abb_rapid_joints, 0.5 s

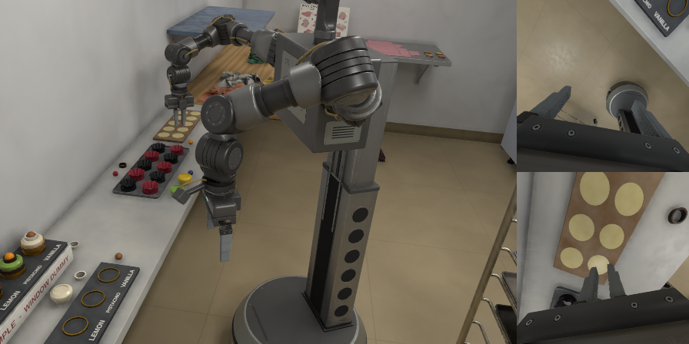R joints 101 77 -120 104 -70 -2 16, 393 -547 916, 1 1 -100, -99 -17 -1, 18. L joints -46 132 28 109 -57 18 140, 474 441 1045, 0 0 -100, 0 -100 0, 110. Torso joints 788. Base. Camera 673 1217 1644, -30 -83 -47, -95 31 6
T_ROB_R: MoveAbsJ [101.3,76.7,-120.5,103.9,-70.1,-1.9,16.3], vmax, fine, tool0;
T_ROB_R: g_MoveTo 17.7;
T_ROB_L: MoveAbsJ [-45.9,131.7,28.4,108.9,-57.3,18.3,140.5], vmax, fine, tool0;
T_ROB_L: g_MoveTo 110.0;
Set_torso [788.5];
Set_base [0.0,0.0,0.0];

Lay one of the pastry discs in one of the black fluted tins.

T_ROB_R: MoveAbsJ [100.5,81.3,-120.2,98.1,-69.8,-1.2,6.3], vmax, fine, tool0;
